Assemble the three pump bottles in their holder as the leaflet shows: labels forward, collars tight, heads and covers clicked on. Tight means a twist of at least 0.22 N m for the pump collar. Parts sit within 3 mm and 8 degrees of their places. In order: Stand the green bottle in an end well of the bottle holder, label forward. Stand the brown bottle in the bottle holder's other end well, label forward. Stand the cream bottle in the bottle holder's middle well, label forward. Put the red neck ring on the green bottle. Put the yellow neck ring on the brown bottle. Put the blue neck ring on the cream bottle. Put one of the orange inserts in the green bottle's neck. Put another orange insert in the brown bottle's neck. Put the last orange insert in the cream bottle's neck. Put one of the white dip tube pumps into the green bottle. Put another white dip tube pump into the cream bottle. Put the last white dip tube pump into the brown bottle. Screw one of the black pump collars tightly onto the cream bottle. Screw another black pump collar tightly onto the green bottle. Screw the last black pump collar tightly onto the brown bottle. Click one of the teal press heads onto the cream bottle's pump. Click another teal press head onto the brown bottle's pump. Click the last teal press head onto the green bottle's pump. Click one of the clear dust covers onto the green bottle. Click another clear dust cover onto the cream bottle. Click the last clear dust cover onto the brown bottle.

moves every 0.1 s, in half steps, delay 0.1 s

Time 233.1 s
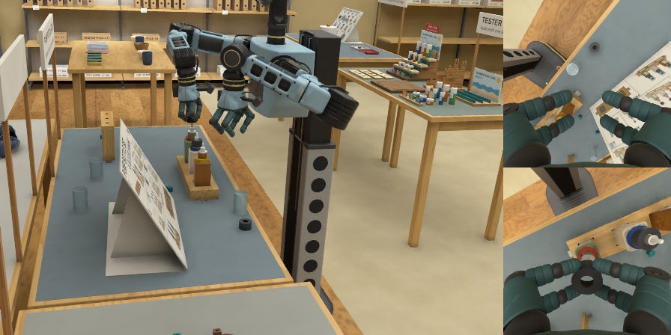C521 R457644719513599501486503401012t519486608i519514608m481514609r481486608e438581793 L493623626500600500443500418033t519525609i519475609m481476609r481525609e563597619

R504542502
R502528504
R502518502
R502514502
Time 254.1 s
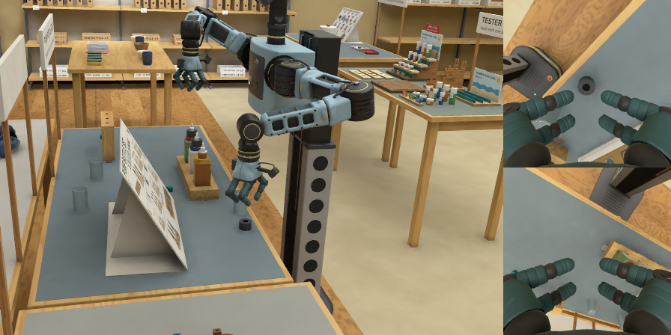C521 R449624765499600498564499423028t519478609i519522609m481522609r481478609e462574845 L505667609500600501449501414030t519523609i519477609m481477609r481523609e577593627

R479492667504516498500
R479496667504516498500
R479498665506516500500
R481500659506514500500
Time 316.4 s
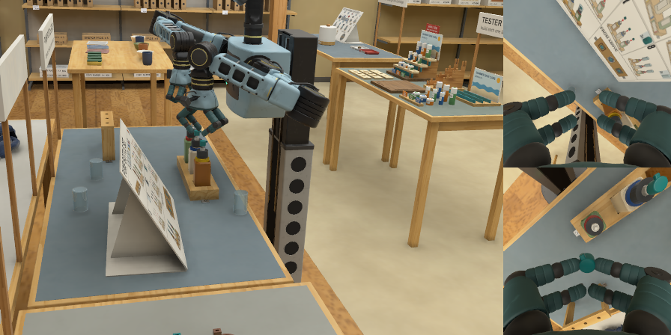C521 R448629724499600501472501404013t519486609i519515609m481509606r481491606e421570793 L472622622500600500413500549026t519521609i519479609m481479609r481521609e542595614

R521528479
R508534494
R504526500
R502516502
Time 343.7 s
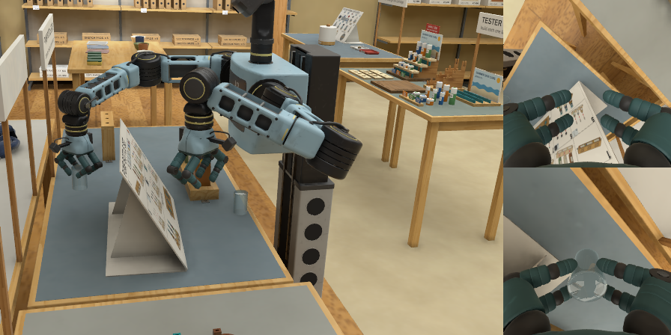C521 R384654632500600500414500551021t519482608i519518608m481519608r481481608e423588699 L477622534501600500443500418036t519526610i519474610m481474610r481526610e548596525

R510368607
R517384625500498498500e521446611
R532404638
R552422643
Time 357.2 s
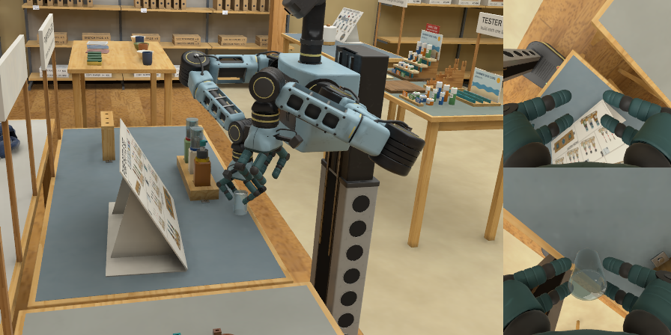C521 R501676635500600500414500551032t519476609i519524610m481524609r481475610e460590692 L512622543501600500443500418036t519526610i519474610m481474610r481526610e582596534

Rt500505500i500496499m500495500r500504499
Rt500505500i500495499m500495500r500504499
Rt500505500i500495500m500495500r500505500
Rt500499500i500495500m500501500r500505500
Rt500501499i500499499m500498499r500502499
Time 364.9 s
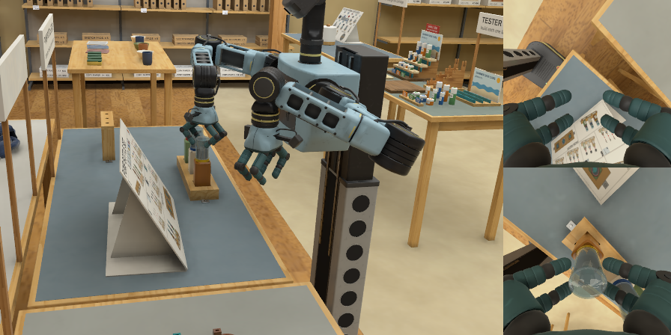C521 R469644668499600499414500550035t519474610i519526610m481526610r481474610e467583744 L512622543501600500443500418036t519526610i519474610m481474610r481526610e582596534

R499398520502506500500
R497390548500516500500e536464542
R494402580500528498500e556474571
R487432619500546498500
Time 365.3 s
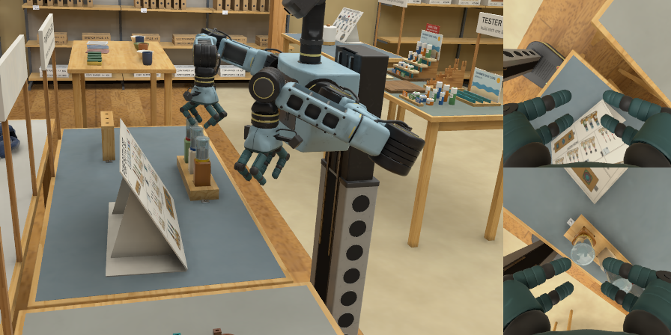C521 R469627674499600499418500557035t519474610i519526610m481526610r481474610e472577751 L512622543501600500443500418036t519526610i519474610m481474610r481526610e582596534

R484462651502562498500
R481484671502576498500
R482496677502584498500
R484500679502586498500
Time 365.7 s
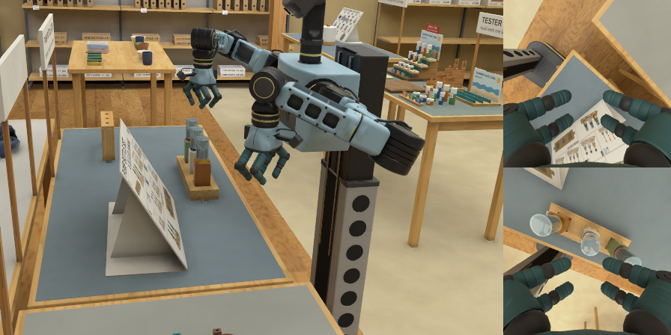C521 R465622701500600498447501585035t519474610i519526610m481526610r481474610e493585771 L512622543501600500443500418036t519526610i519474610m481474610r481526610e582596534

R484500675504582498500
R487500658504570498500
R489502636504556498500e581540516
R493502600504538498500
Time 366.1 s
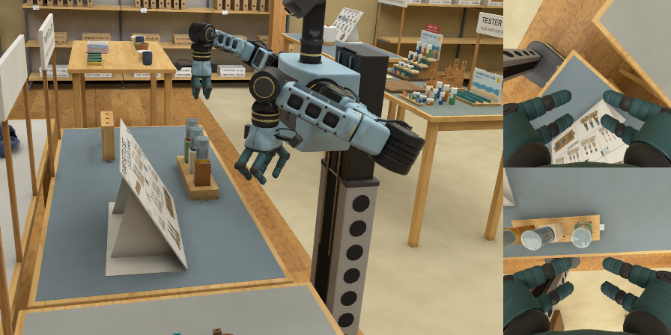C521 R462622729500600498488502599035t519474610i519526610m481526610r481474610e514594779 L512622543501600500443500418036t519526610i519474610m481474610r481526610e582596533

R494502568504524500500
R498500538504512500500
hold
hold
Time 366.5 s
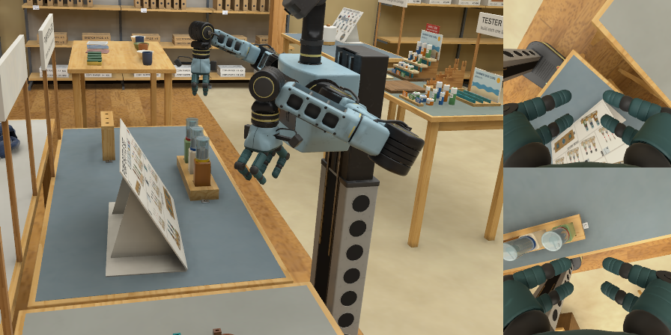C521 R462622738500600499498501600035t519474610i519526610m481526610r481474610e518596780 L512622543501600500443500418036t519526610i519474610m481474610r481526610e582596533

hold
hold
hold
hold
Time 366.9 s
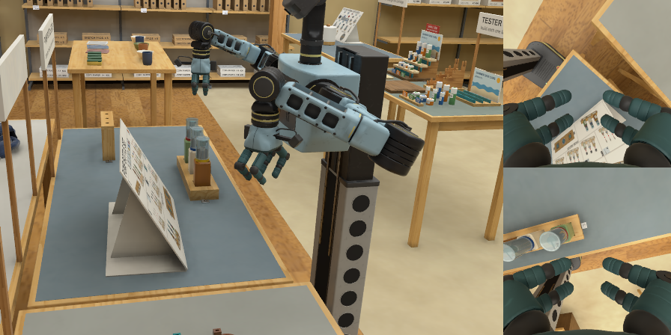C521 R462622738500600500499500600035t519474610i519526610m481526610r481474610e518596780 L512622543501600500443500418036t519526610i519474610m481474610r481526610e582596533

hold
hold
hold
hold
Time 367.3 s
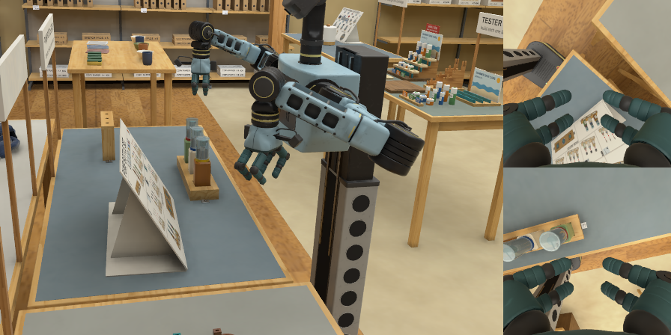C521 R462622738500600500499500600035t519474610i519526610m481526610r481474610e518596780 L512622543501600500443500418036t519526610i519474610m481474610r481526610e582596533

done
